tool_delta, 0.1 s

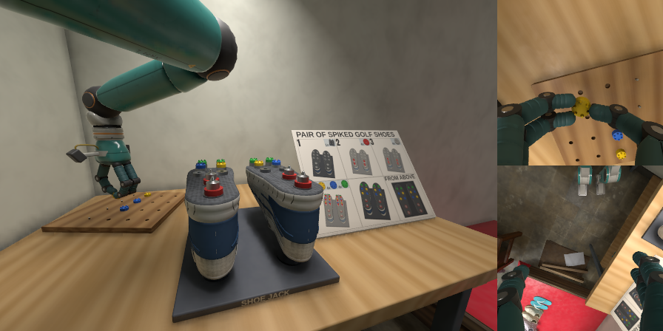R 325 -90 12, 0 100 0, -69 0 72, 126, tips 0 -75 146, 12 74 147, -12 74 147. L -344 163 415, 0 100 0, -95 0 32, 14, tips 0 19 129, 12 -13 131, -12 -12 131. Base. Head 46 11. Camera 256, 0 19 98, 100 0 0

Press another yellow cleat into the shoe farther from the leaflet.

R500500500500500500500 L498451458500500509486t500495498i500505498m500505498 B500500500
